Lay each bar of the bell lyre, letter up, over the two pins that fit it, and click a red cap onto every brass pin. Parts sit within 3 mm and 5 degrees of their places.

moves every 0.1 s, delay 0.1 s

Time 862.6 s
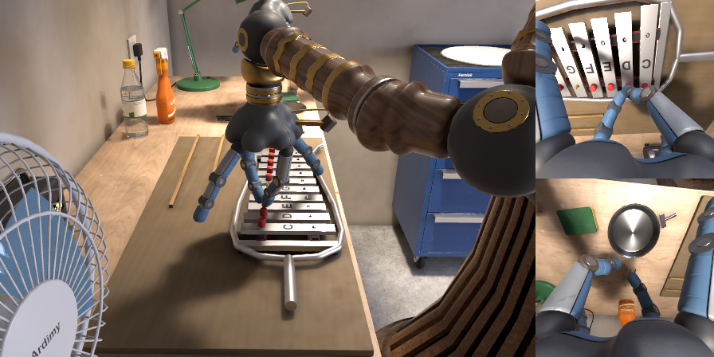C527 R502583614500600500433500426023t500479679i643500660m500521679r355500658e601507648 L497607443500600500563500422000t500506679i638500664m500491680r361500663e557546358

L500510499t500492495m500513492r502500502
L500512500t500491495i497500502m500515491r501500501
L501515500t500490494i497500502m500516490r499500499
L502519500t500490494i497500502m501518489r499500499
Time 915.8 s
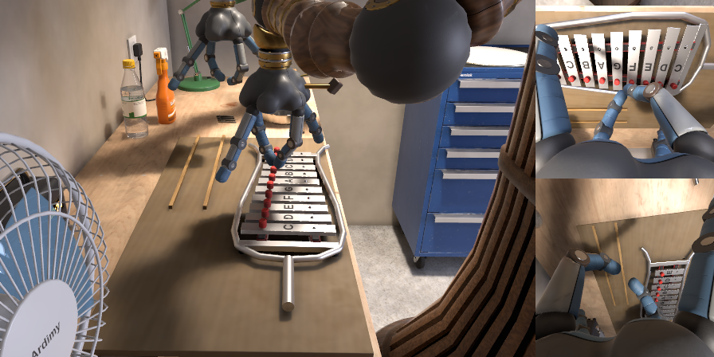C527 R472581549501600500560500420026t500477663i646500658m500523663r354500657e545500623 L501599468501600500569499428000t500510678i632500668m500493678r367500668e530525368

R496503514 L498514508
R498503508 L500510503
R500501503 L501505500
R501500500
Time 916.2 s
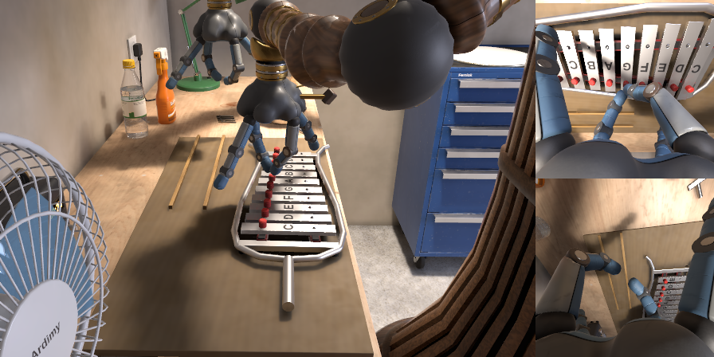C527 R471583554500600500560500420026t500477663i646500658m500523663r354500657e547501625 L500604471500600500569500427000t500510678i632500668m500493678r367500668e530527371

hold
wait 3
R501499498 L501499498
R501499497 L500500497
Lm500503498
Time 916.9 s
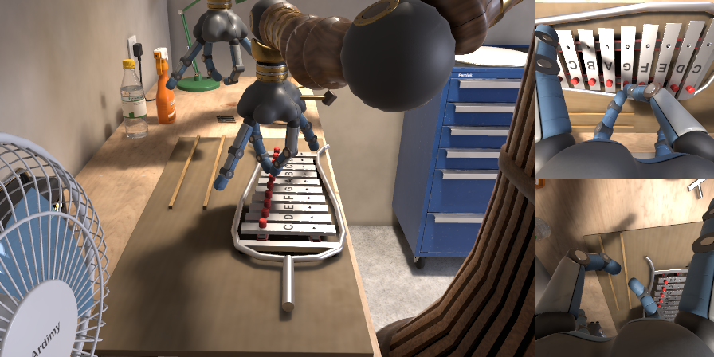C527 R471583554500600500560500420026t500477663i646500658m500523663r354500657e546501625 L500604470500600500569500427000t500510678i632500668m500493678r367500668e530527370

hold
hold
L502504499
L502509499
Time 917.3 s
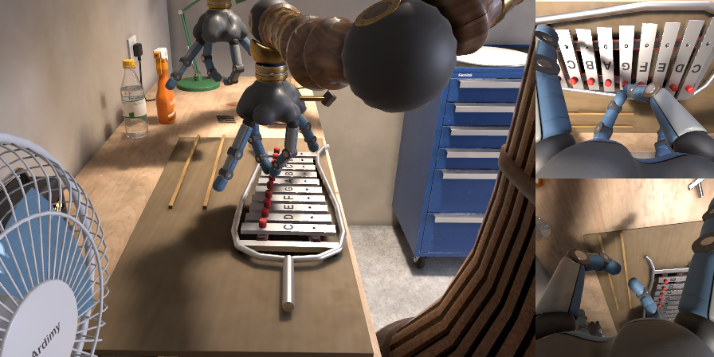C527 R470583553500600500560500420026t500477663i646500658m500523663r354500657e546501624 L500604470500600500569500427000t500510678i632500668m500493678r367500668e531528370

L501510499
L501508499e499500502
L502508499
L501510499m500505500
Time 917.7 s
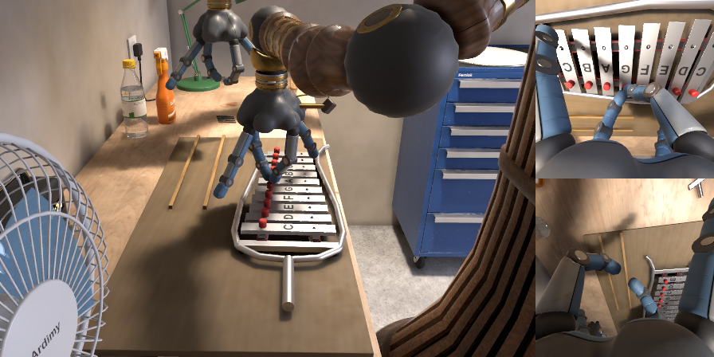C527 R470583553500600500560500420026t500477663i646500658m500523663r354500657e546501625 L500608470500600500569500427000t500510678i632500668m500493678r367500668e531529370

L502513499t500495497i501500499m500509497r494500496
L502517498t500494497i503500498m499510497r494500495
R500499498 L503517497t500492496m500509494r495500496
L503516496t500491496m500512495r498500498
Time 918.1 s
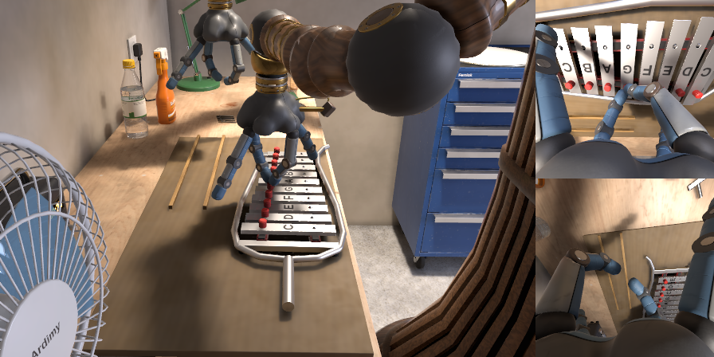C527 R471583554500600500560500420026t500477663i646500658m500523663r354500657e546501624 L500609471499600501569501427000t500511679i633500667m500495678r363500665e531529371

L503508496t500490495m500513494r502500501
L503499496t500489494m500515493
L503494497t500488494i499500500m500514490r504500503
L503491497t500487493i499500501m499516488
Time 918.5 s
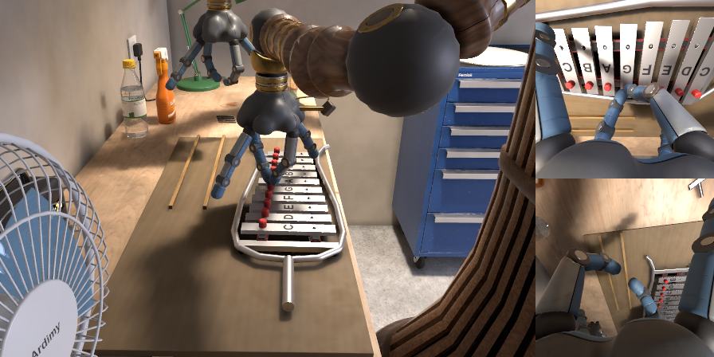C527 R470583553500600500560500420026t500477663i646500658m500523663r354500657e546501624 L500608470500600501569501427000t500510679i634500667m501495680r364500665e531529370

L503492498t500489494i499500501m499516491r503500502
Lt500488493m500516489
Lt500488493i499500501m500517488
Lt500487492i499500501m500518487r501500500
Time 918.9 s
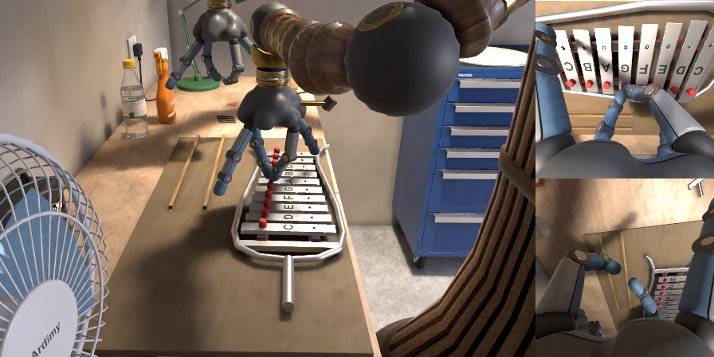C527 R471583553500600500560500420026t500477663i646500658m500523663r354500657e546501624 L500606470500600500569501427000t500509679i633500668m500495679r368500668e531528370

Lt500486492i498500501m500520487r501500501
Lt500486491m500520486r501500501
L501496499t500492493i501500499m500514489r499500500
L501492499t500512500i507500495m500493497r494500496
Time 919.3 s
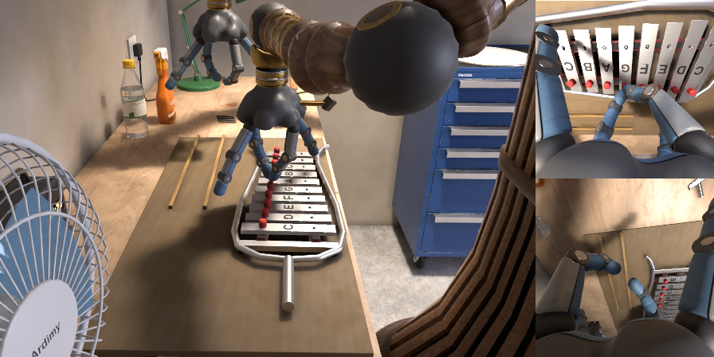C527 R470583553500600500560500420026t500477663i646500658m500523663r354500657e546501624 L500606470500600500569500427000t500508678i631500669m500494679r368500669e531528370

L502485499t500529501i512500491m500469501r488500491
L503479500t500539504i512500490m500464503r488500490e493489499
L507472500500499501500t500525501m500467503
L513466500500497503500t500510499
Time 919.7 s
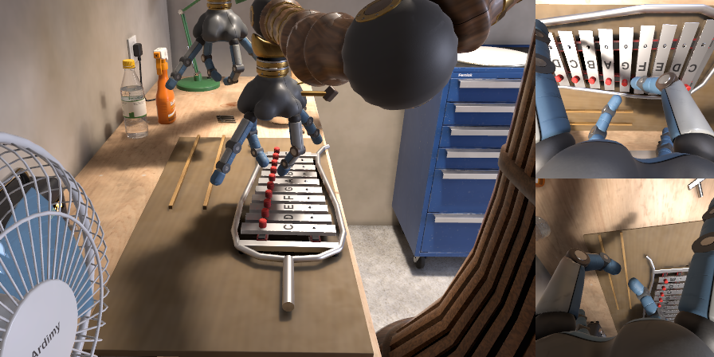C527 R470583553500600500560500420026t500477663i646500658m500523663r354500657e546501624 L501599470499600500569501428056t500542680i643500660m500466679r357500660e529524369

L521464502500495505500i502500499m500492500
L530467503499494506500
L536474503499493507500e496497504
L536483504499492508500m500501500e490488505
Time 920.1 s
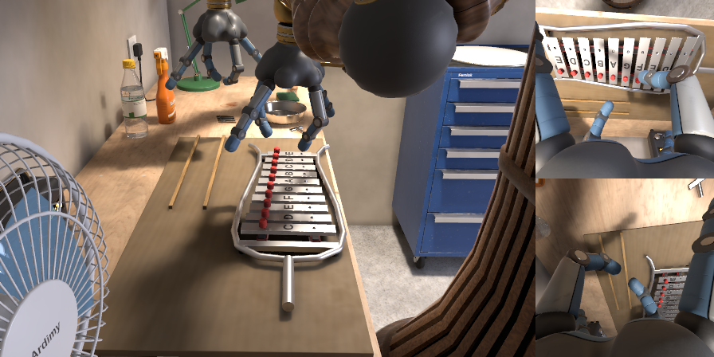C527 R470583553500600500560500420026t500477663i646500658m500523663r354500657e546501624 L511584471491600500574506433072t500546679i647500657m500454679r354500657e528523368

L532491503498493507500t500499500e486485509
L527497503498494505500e487488511
L521501502499496504500e489489510
L514504501499498502500e491490506
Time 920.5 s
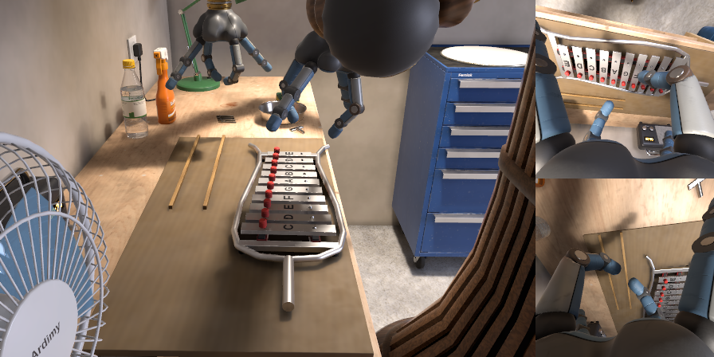C527 R470583553500600500560500420026t500477663i646500658m500523663r354500657e546501624 L523581472481598497580513441071t500545679i646500658m500455679r354500657e523517372

L508504500500499501500e494492503
hold
hold
hold
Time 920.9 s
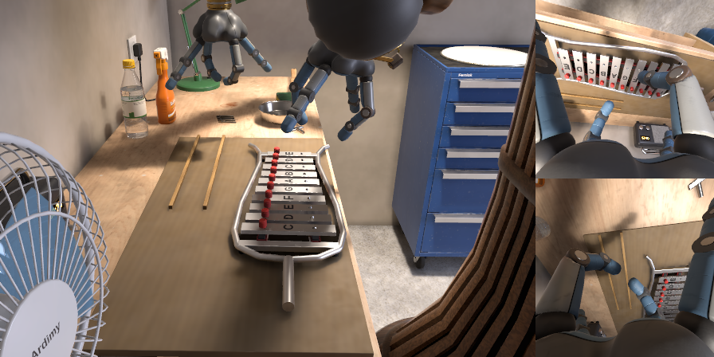C527 R470583553500600500560500420026t500477663i646500658m500523663r354500657e546501624 L526582473479598496580515443071t500545679i646500658m500455679r354500657e521515373

hold
hold
hold
hold
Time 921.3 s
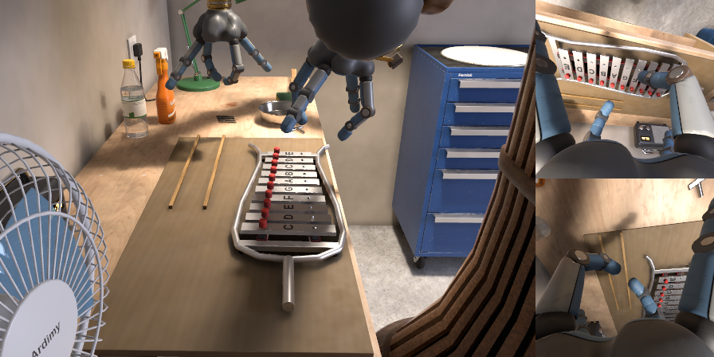C527 R470583553500600500560500420026t500477663i646500658m500523663r354500657e546501624 L526582473479598496580515442071t500545679i646500658m500455679r354500657e521515373

hold
hold
hold
hold
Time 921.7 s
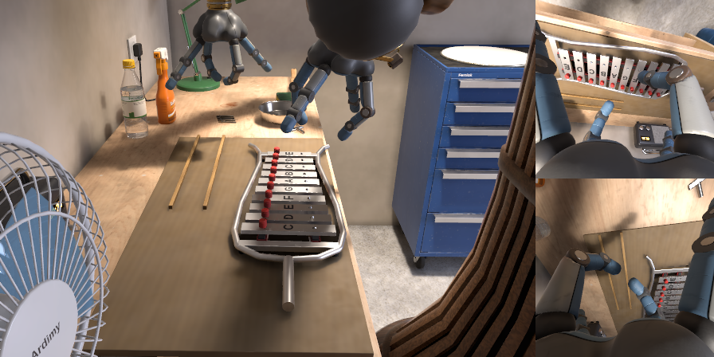C527 R470583553500600500560500420026t500477663i646500658m500523663r354500657e546501624 L526582473479598496580515442071t500545679i646500658m500455679r354500657e521515373

done
